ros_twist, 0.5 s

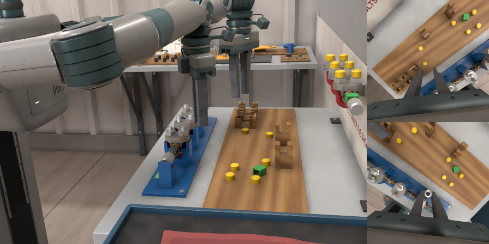R 584 -61 117, 1 0 -100, 51 -86 1, 23. L 653 151 131, 0 -1 -100, -45 -89 1, 35. Camera 818 -1006 447, -27 91 -33, 96 26 -6

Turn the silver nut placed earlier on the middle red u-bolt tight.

right_twist: {linear: {x: -0.133, y: 0.127, z: 0.021}, angular: {x: 0.00, y: 0.01, z: 0.45}}
right_gripper: {position: 0.001}
left_twist: {linear: {x: 0.001, y: 0.002, z: 0.000}, angular: {x: 0.00, y: 0.00, z: 0.00}}
left_gripper: {position: 0.035}
